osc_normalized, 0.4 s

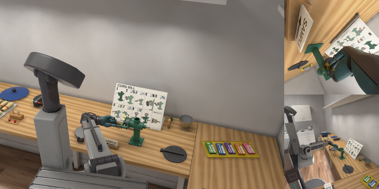R 623 49 150, -13 -99 -1, 86 -11 -50, 7, tips 14 35 122, 24 57 122, 6 57 123, -8 29 64, -17 31 57. Base. Camera -830 -231 1285, 86 8 -51, 12 -99 5

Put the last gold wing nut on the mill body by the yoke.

[0.018, 0.018, -0.007, 0.021, -0.004, 0.049, 0.80, -0.012, -0.089, 0.031, 0.011, 0.044, 0.013, 0.000, 0.044, 0.018, 0.002, 0.007, 0.004, 0.000, 0.000, 0.000, 0.000, 0.000, 0.000]
